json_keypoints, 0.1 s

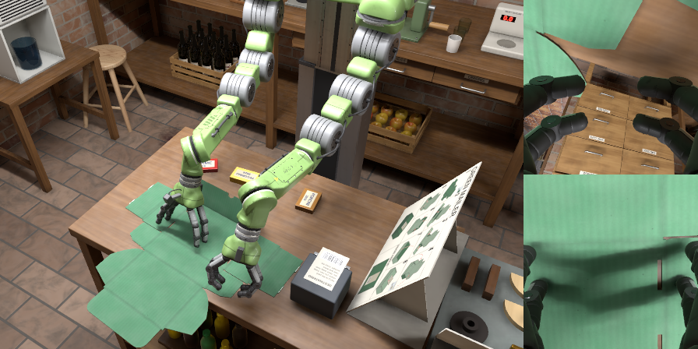R 713 -63 23, 38 -1 -93, -4 -100 0, 126, tips 18 -74 147, 18 74 147, -18 73 147, -18 -72 147. L 820 191 53, 52 1 -85, -30 94 -17, 40, tips 19 28 131, 18 -28 130, -18 -28 130, -18 28 130. Base. Camera 1350 647 1071, -61 -41 -67, -55 83 -1
{"right": {"points": [667.6, -61.2, 134.0, 716.0, 10.1, 23.0, 709.6, -135.9, 22.7], "thumb": [18.4, -73.9, 146.6], "index": [18.4, 73.8, 146.7], "middle": [-18.4, 72.8, 146.9], "ring": [-18.4, -72.0, 147.1]}, "left": {"points": [757.1, 189.4, 155.1, 811.0, 219.3, 47.8, 828.9, 162.8, 57.9], "thumb": [18.7, 28.1, 130.8], "index": [18.4, -28.0, 130.2], "middle": [-18.4, -27.8, 130.5], "ring": [-18.4, 28.1, 130.3]}, "base": [0.0, 0.0, 0.000]}

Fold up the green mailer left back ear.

{"right": {"points": [666.8, -63.2, 121.2, 714.4, 8.6, 10.2, 709.0, -137.4, 9.6], "thumb": [18.4, -73.8, 146.7], "index": [18.4, 73.6, 146.7], "middle": [-18.4, 68.8, 148.8], "ring": [-18.4, -70.0, 148.1]}, "left": {"points": [758.2, 188.5, 154.0, 812.1, 218.3, 46.7, 829.9, 162.0, 56.7], "thumb": [18.7, 28.2, 130.7], "index": [18.4, -27.8, 130.6], "middle": [-18.4, -27.9, 130.5], "ring": [-18.4, 28.6, 130.7]}}
